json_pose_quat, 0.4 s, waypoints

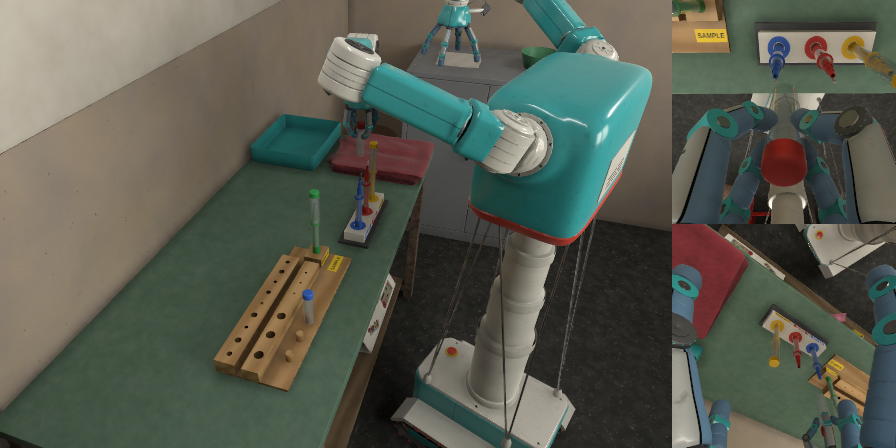R 359 -110 478, 0 0 -100, -19 98 0, 126, tips 0 -73 123, 72 0 123, 0 72 123, -72 0 123. L 444 170 329, -1 0 -100, 91 -42 -1, 17, tips 0 15 122, 15 0 122, 0 -16 122, -16 0 122. Base. Camera -255 1131 903, 51 -63 -59, -78 -63 -1
{"right": {"position": [0.359, -0.110, 0.478], "rotation": [0.001, -0.094, 0.996, -0.002], "gripper": 0.126, "thumb": [0.000, -0.073, 0.123], "index": [0.072, 0.000, 0.123], "middle": [0.000, 0.072, 0.123], "ring": [-0.072, 0.000, 0.123]}, "left": {"position": [0.444, 0.170, 0.329], "rotation": [0.004, -0.844, -0.537, 0.004], "gripper": 0.017, "thumb": [0.000, 0.015, 0.122], "index": [0.015, 0.000, 0.122], "middle": [0.000, -0.016, 0.122], "ring": [-0.016, 0.000, 0.122]}, "base": [0.000, 0.000, 0.000]}

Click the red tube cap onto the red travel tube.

{"right": {"position": [0.359, -0.110, 0.477]}, "left": {"position": [0.464, 0.111, 0.299], "rotation": [0.002, -0.844, -0.537, 0.003], "gripper": 0.003, "thumb": [0.000, -0.011, 0.104], "index": [-0.021, -0.001, 0.091], "middle": [0.000, 0.021, 0.090], "ring": [0.020, -0.001, 0.093]}}
